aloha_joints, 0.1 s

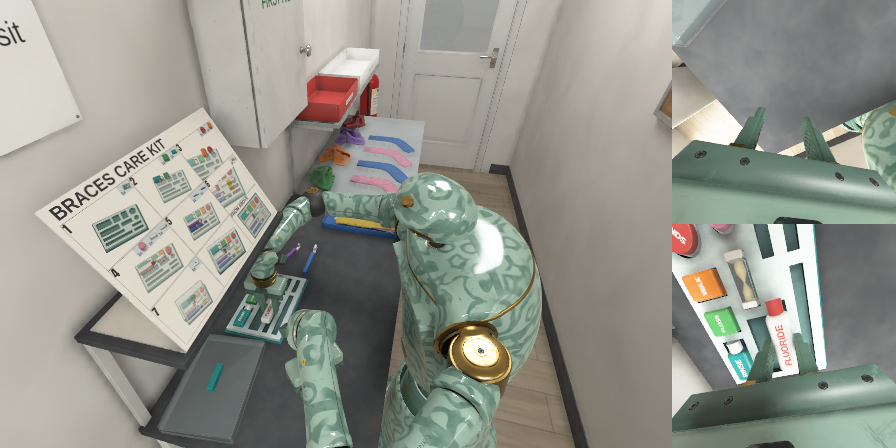R joints 98 31 -86 96 -133 112 -43, 541 -129 46, -1 -1 -100, -95 32 1, 27. L joints 99 46 -73 130 140 -126 66, 409 170 124, -2 -2 -100, -88 -47 2, 50. Torso joints 192. Base. Camera 400 583 887, -6 -80 -60, -100 7 0
[1.724, 0.812, -1.279, 2.269, 2.441, -2.206, 1.156, 0.46, 1.704, 0.540, -1.496, 1.683, -2.318, 1.951, -0.746, 0.25, 0.192, 0.000, 0.000, 0.000]

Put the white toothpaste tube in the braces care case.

[1.724, 0.812, -1.278, 2.269, 2.441, -2.206, 1.155, 0.46, 1.711, 0.475, -1.502, 1.563, -2.310, 1.931, -0.790, 0.22, 0.192, 0.000, 0.000, 0.000]
